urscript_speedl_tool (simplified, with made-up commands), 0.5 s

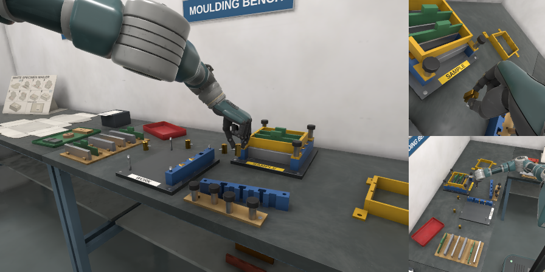R 90 247 685, 1 100 1, 97 -1 -22, 3, tips 15 34 124, 16 62 125, 6 44 64, -10 41 58, -21 40 52. Base. Camera 347, -1 30 95, 100 3 0

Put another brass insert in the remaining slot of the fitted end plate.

speedl(in_tool([0.045, -0.212, -0.015, 0.00, 0.00, 0.61]), a=5)
rq_move(255)
set_thumb([0.000, 0.000, 0.000])
set_index([0.000, 0.000, 0.000])
set_middle([0.000, 0.002, -0.001])
set_ring([-0.002, 0.002, -0.002])
set_little([-0.001, 0.002, -0.001])
set_base([0.000, 0.000, 0.000])
